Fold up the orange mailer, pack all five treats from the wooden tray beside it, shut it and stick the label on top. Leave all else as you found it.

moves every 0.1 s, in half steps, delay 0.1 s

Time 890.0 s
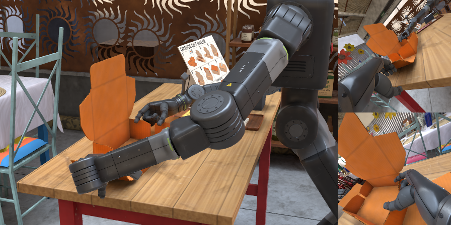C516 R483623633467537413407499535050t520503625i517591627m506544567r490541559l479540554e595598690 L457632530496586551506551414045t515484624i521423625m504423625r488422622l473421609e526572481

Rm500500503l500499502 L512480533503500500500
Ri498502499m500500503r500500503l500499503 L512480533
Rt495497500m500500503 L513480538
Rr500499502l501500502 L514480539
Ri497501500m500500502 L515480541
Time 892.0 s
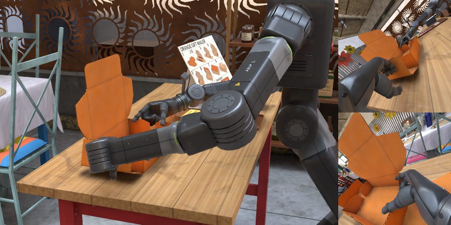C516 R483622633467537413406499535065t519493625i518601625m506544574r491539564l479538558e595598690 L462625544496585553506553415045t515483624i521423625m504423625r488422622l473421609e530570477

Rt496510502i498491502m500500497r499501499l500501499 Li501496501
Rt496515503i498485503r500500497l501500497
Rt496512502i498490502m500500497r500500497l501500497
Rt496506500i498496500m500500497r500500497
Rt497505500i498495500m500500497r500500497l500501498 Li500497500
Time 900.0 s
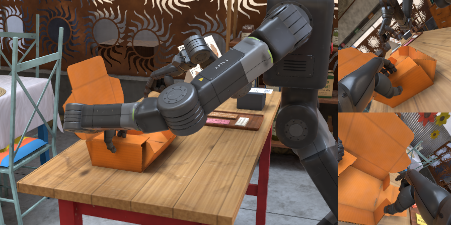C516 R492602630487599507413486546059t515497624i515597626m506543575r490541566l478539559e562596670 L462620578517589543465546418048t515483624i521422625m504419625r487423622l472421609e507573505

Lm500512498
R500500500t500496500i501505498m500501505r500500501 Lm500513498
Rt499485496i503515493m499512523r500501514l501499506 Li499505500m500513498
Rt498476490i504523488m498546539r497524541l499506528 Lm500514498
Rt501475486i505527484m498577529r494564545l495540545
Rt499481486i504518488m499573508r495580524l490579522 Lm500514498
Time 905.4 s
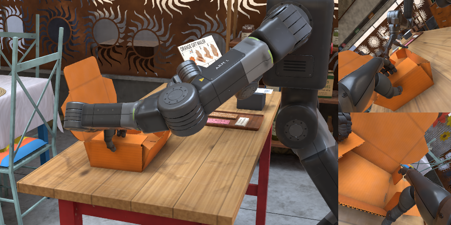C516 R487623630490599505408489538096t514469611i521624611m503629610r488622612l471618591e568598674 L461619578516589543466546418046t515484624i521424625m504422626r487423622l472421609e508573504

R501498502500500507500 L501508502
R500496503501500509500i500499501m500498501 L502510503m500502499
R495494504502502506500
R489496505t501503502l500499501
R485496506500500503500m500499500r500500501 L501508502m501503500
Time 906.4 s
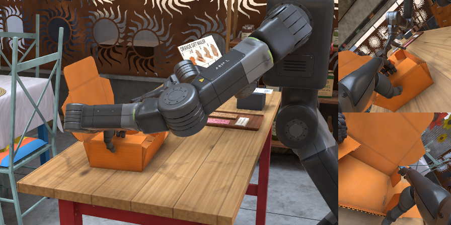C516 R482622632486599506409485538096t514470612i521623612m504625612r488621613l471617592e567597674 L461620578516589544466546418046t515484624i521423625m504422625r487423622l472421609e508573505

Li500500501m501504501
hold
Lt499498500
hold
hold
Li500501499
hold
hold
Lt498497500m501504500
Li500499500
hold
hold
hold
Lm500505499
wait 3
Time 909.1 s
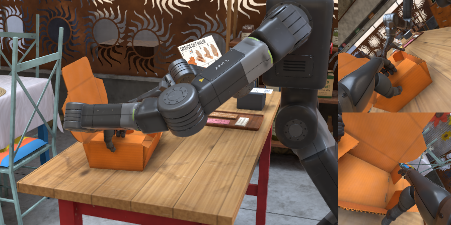C516 R481623632491599505408490538096t515472613i521623612m503625612r488621613l471617592e565596673 L461620578516589543466546418045t515483625i521423625m504424626r487423622l472421609e508573504

Rt500502501i500499501m501498501l500499501
Rt500503502i500498502m501497502 Lm500503499
Rt500504502i500497502r500498501l501498502
Rm500496506
Lm500502500
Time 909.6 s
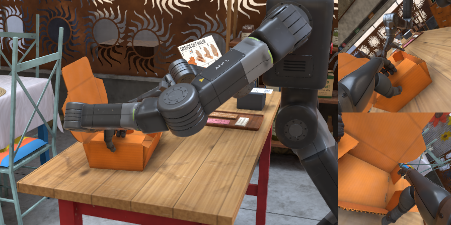C516 R481623632491599505408489538096t515475615i521620614m503625613r488619614l472616594e565596673 L461620578516589543466546418044t514483625i521423625m505424625r487423622l472421609e508573504

Rm501495505 Lt500497499
Rm503495505
Rm504495505 Lm500501500
Rm504495505
Rm502492505
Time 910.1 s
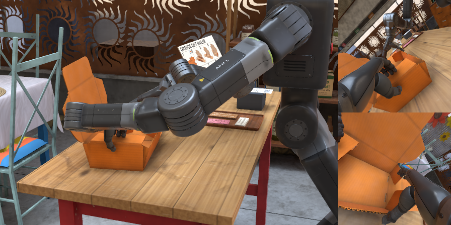C516 R481623632491599505408490538096t515477616i521620614m506620620r488619614l472615594e565596673 L461620578516589543466546418044t514482624i521423625m505424625r487423622l472421609e508573504

Rm499489504 Lt501498500m499500500
Rm498487504
Rm498491502
hold
Lt500499500
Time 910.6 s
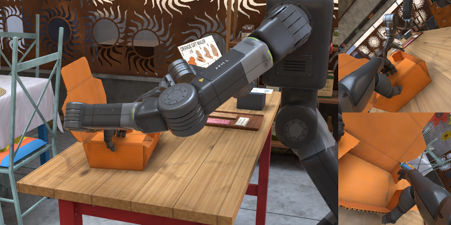C516 R481623632492600505408490538096t515477616i521620614m504606625r488619614l472615594e565596673 L461620578516589543466546418044t515482624i521423625m504424625r487423622l472421609e508573504

Lm500500501
hold
Lt501500500
R504498502
hold
Lt500501500
R504498502
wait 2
R503494500501500509500
R504488502503500518500
R506486501504500522500 Lm500499500
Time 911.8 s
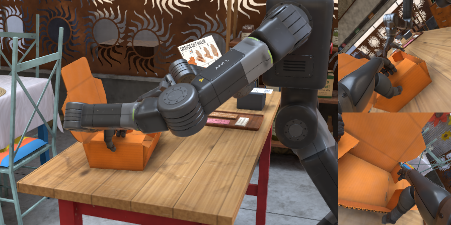C516 R481623632488599505408487538096t515477616i521620614m504606625r488619614l472615594e566597674 L461620578516589543466546418045t515483624i521423625m504424625r487423622l472421609e508573504

R506488501504500522500
R504492499
R503496500500500507500 Lm500499501
hold
hold
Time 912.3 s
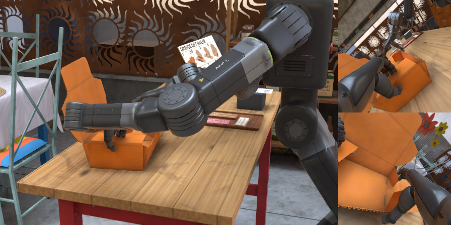C516 R481621632476597507411475538096t515477616i521620614m504606625r488619614l472615594e569598675 L461620578516589543466546418045t515483624i521423625m504423625r487423622l472421609e508573504

hold
Ri503503499m500514496r497506498l493503498
Ri504506497r497507497
Ri503506497m500514495r497507497l494503497
Ri501505498m500513494r499505498l497503497
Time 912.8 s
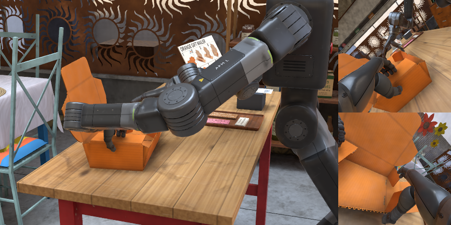C516 R481621632476597507411475538096t515477616i524625612m504620621r485626611l466616593e569598675 L461620578516589543466546418045t515483624i521423625m504423625r487423622l472421609e508573504

Rm500511495r499504498l498503496
Ri500503498m500508497r500504498l499503496
Ri500504497m500505498r500504498
Rm500504499l499503497
Rm500504499r500503498
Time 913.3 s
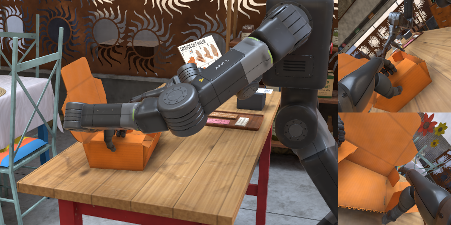C516 R481621632476597507411475538096t515476616i524631608m504633616r484633608l465618591e569598675 L461620578516589543466546418045t515483624i521423625m504423625r487423622l472421609e508573504

Ri500501500m500504499r500503498
Rm500504498r500503498l500500499
Ri500502500m500504498l500499500
Ri501503498m500504498l501499501
R501502504498496497500m500504498
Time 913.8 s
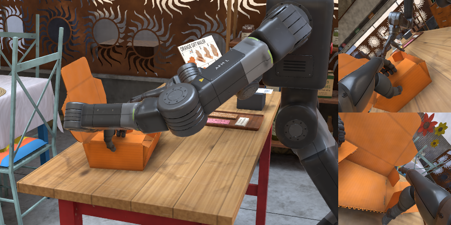C516 R481621632476597507411475538096t514476615i525634607m504640613r484636606l464620589e569598675 L461620578516589543466546418045t515483624i521423625m504423625r487423622l472421609e508573504

R499506506495490489500e495488516
R497510507494490485500
R499510506495496486500
R500508500496500491500
hold
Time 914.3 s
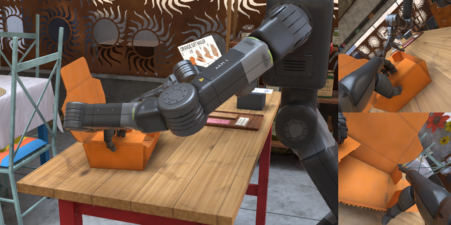C516 R481623632486599502407486534096t515476615i525635606m504643612r484636606l465619590e568596676 L461620578516589543466546418045t515483624i521423625m504422626r487423622l472421609e508573504

hold
hold
R501502502500502500500 Lm500501499
R500502500499504498500
R500502497499504498500
R499502496499506498500 Lm500501500
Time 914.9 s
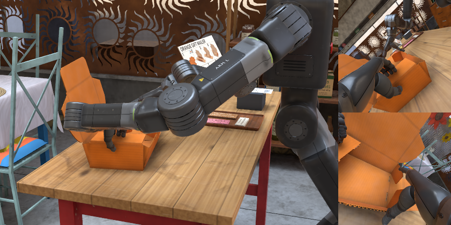C516 R481623632488599501407488536096t513475615i525635606m504643612r484636606l465619590e567596675 L461620578516589543466546418045t515483624i521423625m504422625r487423622l472421609e508573504

R498502487499518498500
R496502478498530497500 Lm500502501
R494502472498534497500
R494502475498532497500
R495502479499530498500
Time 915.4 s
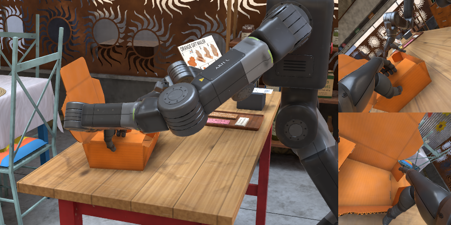C516 R480624627491600502417492554096t512475615i525635606m504643612r484636606l465619590e562598665 L461620578516589543466546418045t515483624i521423625m504423625r487423622l472421609e508573504

R495500484499528498500
R497500485497524500500
R495502486497522500500
R497502492499514498500e486496481
hold
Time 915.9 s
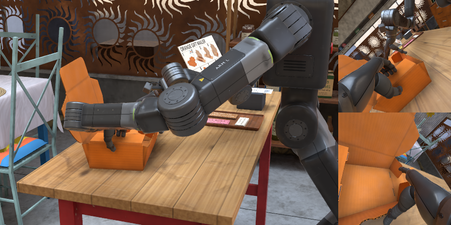C516 R479624624493600501428494569096t510475615i525635606m504643612r484636606l465619590e559598656 L461619578516589543466546418045t515484624i521423625m504424625r487423622l472421609e508573504

hold
Lm501500500
R499500498
R499498498 L502502499t499499500
R499496498504500505500 L502500496t499499501
R502496499505500506500 L501500492
R502494499506500505500 L503500490
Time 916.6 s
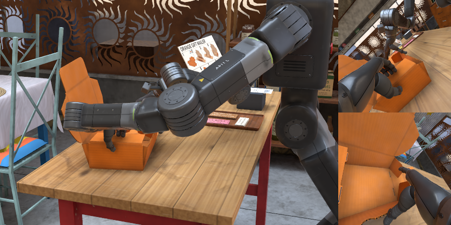C516 R479624624492600502428493569096t511475615i525635606m504643612r484636606l465619590e559598657 L461619578516589543466546418046t515484625i521423625m504423625r487423622l472421609e508573504

R502494503507496507500 L501502492t500499500
R501490509511488512500
R501490519511480512500 Lt500500499m500503500
R500492524507474510500
R499494526504470505500 Lm500504500
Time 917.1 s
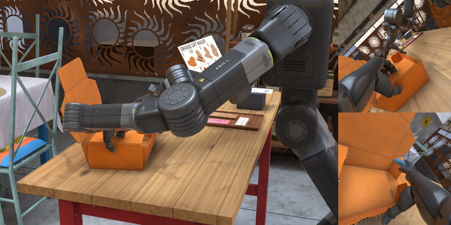C516 R479622626485598508422483560096t515475615i525635606m504643612r484636606l465619590e561598663 L461619576516589543466546418046t515483624i521423625m504421625r487423622l472421609e508573503

R498496524502468503500 Lm500505500
R497496527502468503500
R498500528501466502500e519484563 Lm500505500
R498500524498472501500
R501498514497484500500
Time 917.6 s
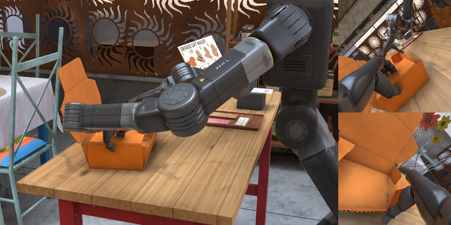C516 R478622632481598505409480536096t515475615i525635606m504643612r484636606l465619590e566595676 L461619576516589543466546418046t515483624i521423625m504422626r487423622l472421609e508573503

R501498504 Lm500505499
R501498502500500500500 Lm500505499
hold
Ri501506494m500508493r499507494l497504495
Rm500509492r498508492
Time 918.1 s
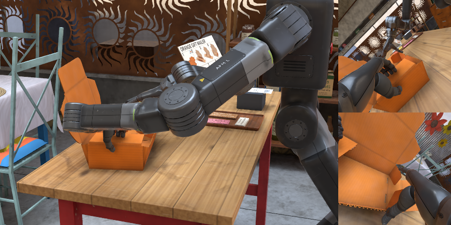C516 R478622633481598504408481533096t515476616i525635606m504643611r484636606l465619590e566595678 L461619577516589543466546418045t515483624i521423625m504422626r487423622l472421609e508573503

Ri501505494m500508493r498507493
Ri501504495m500504496 Lm500506499
hold
hold
hold
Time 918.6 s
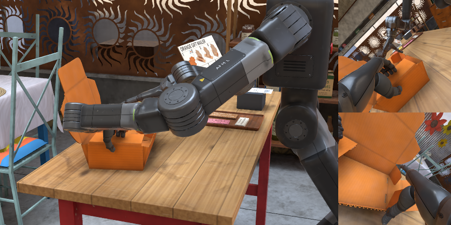C516 R478622633481598504408481533096t515476616i527643597m504653602r482645597l462623585e566595678 L461619577516589543466546418045t515483624i521423625m504423625r487423622l472421609e508573504

hold
Lm501506499
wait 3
R498502501499492496500
R497506502496484491500
R496508505495482486500
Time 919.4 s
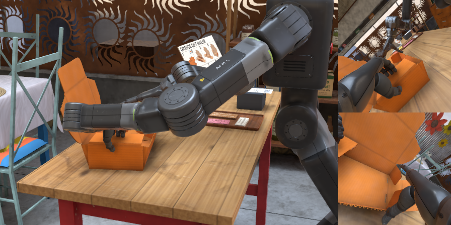C516 R478622632483598503406483530096t515476616i527644597m504653602r482645597l462623585e566594679 L461619577516589543466546418045t515483624i521423625m504423625r487423622l472421609e508573503

R497508507496486488500
R498506504496494491500
R498504501497502492500
R499504496497508492500
R499504491498510494500
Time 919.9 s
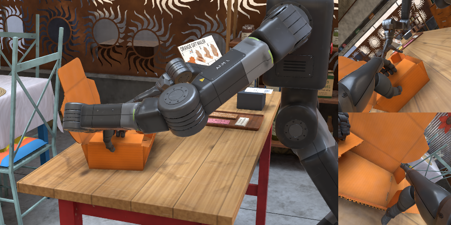C516 R478624633492600498403493525096t515475615i527644597m504653602r482645598l462623585e564593679 L461619577516589543466546418045t515483624i521423625m504424625r487423622l472421609e508573503

hold
hold
Rm501499501 Lm500504499
Lm499504500
Lt501500500
hold
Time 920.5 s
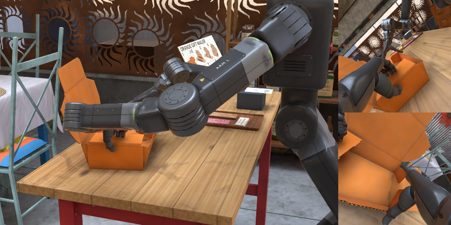C516 R477624632494600498404495528096t513475615i527644597m505653602r482645598l462623585e563593677 L461619577516589543466546418045t515483624i521423625m504424625r487423622l472421609e508573503

Lm500504500
R501498502501498502500
R501496509502492506500m499500500
R502496513501490509500
R503496518502490506500 Lm501504499
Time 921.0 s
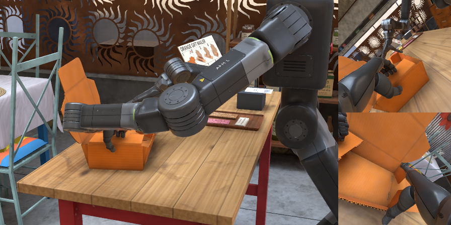C516 R477624633491600498403492524096t515475615i527644597m504653602r482645598l462623585e564593679 L461619576516589543466546418045t515483624i521423625m503423626r487423622l472421609e508573503

R502498513
R499500506498502497500
R499504496498508494500
R499504491498510494500 Lm500503500
R500502493499508496500
